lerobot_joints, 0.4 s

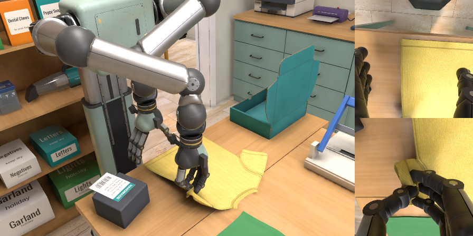R joints 101 13 -122 72 -69 17 59, 622 -138 69, 0 -8 -100, -1 100 -8, 0, tips 0 -4 141, 23 3 144, 0 13 147, -23 2 143. L joints 105 -10 -112 95 -64 13 105, 410 -114 83, 0 0 -100, 1 100 0, 126, tips 0 76 145, 23 -74 147, 0 -74 147, -23 -74 147. Torso joints 794. Base. Camera 1128 -559 706, -67 52 -52, 65 76 -7
{"right_j1.pos": 101.3, "right_j2.pos": 12.8, "right_j3.pos": -122.3, "right_j4.pos": 71.9, "right_j5.pos": -68.7, "right_j6.pos": 16.9, "right_j7.pos": 58.7, "right_grip.pos": 0, "right_thumb_x.pos": 0.0, "right_thumb_y.pos": -3.9, "right_thumb_z.pos": 141.4, "right_index_x.pos": 23.0, "right_index_y.pos": 2.7, "right_index_z.pos": 143.7, "right_middle_x.pos": 0.0, "right_middle_y.pos": 12.9, "right_middle_z.pos": 146.9, "right_ring_x.pos": -23.0, "right_ring_y.pos": 2.2, "right_ring_z.pos": 143.4, "left_j1.pos": 105.3, "left_j2.pos": -9.7, "left_j3.pos": -112.0, "left_j4.pos": 95.4, "left_j5.pos": -64.3, "left_j6.pos": 12.7, "left_j7.pos": 104.7, "left_grip.pos": 100, "left_thumb_x.pos": 0.0, "left_thumb_y.pos": 75.7, "left_thumb_z.pos": 144.9, "left_index_x.pos": 23.0, "left_index_y.pos": -74.1, "left_index_z.pos": 146.5, "left_middle_x.pos": 0.0, "left_middle_y.pos": -74.1, "left_middle_z.pos": 146.5, "left_ring_x.pos": -23.0, "left_ring_y.pos": -74.1, "left_ring_z.pos": 146.5, "t1.pos": 793.6, "forward.pos": 0.0, "left.pos": 0.0, "turn_left.pos": 0.0}

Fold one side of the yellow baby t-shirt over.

{"right_j1.pos": 101.5, "right_j2.pos": 12.3, "right_j3.pos": -122.3, "right_j4.pos": 71.9, "right_j5.pos": -69.0, "right_j6.pos": 16.8, "right_j7.pos": 59.1, "right_grip.pos": 0, "right_thumb_x.pos": 0.0, "right_thumb_y.pos": 3.3, "right_thumb_z.pos": 137.6, "right_index_x.pos": 23.0, "right_index_y.pos": 2.3, "right_index_z.pos": 143.5, "right_middle_x.pos": 0.0, "right_middle_y.pos": 1.4, "right_middle_z.pos": 142.9, "right_ring_x.pos": -23.0, "right_ring_y.pos": 2.4, "right_ring_z.pos": 143.4, "left_j1.pos": 105.3, "left_j2.pos": -9.7, "left_j3.pos": -112.1, "left_j4.pos": 95.4, "left_j5.pos": -64.3, "left_j6.pos": 12.7, "left_j7.pos": 104.7, "left_grip.pos": 100, "left_thumb_x.pos": 0.0, "left_thumb_y.pos": 75.7, "left_thumb_z.pos": 144.9, "left_index_x.pos": 23.0, "left_index_y.pos": -74.1, "left_index_z.pos": 146.5, "left_middle_x.pos": 0.0, "left_middle_y.pos": -74.1, "left_middle_z.pos": 146.5, "left_ring_x.pos": -23.0, "left_ring_y.pos": -74.1, "left_ring_z.pos": 146.5, "t1.pos": 793.6, "forward.pos": 0.0, "left.pos": 0.0, "turn_left.pos": 0.0}
